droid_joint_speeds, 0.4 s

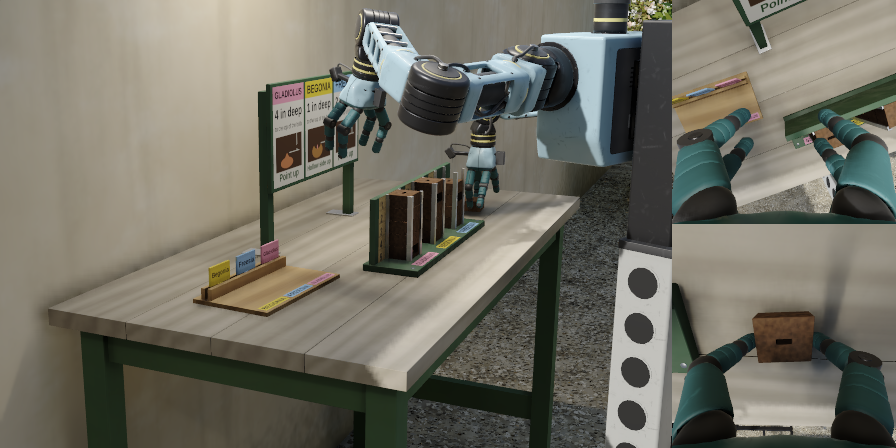R joints 67 44 -81 98 -108 85 -61, 473 -176 33, 0 0 -100, 43 -90 0, 51, tips 18 -33 131, 19 34 131, -19 92 115, -19 -92 115. L joints 109 104 -89 136 -87 94 -58, 351 371 239, 26 0 -97, 0 -100 0, 70, tips 18 43 131, 19 -43 131, -19 -43 131, -19 43 131. Torso joints 702. Base. Camera -868 1554 498, 71 -66 -24, -68 -73 0

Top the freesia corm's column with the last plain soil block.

[0.30, -0.17, 0.18, 0.21, 0.29, 0.46, 0.34, 0.67, 0.000, 0.000, 0.000, 0.000, 0.000, 0.000, 0.000, 0.000, 0.000, 0.000, 0.000, 0.000, 0.00, 0.00, 0.00, 0.00, 0.00, 0.00, 0.00, 0.38, 0.000, 0.000, 0.000, 0.000, 0.000, 0.000, 0.000, 0.000, 0.000, 0.000, 0.000, 0.000, 0.000, 0.000, 0.000, 0.000]
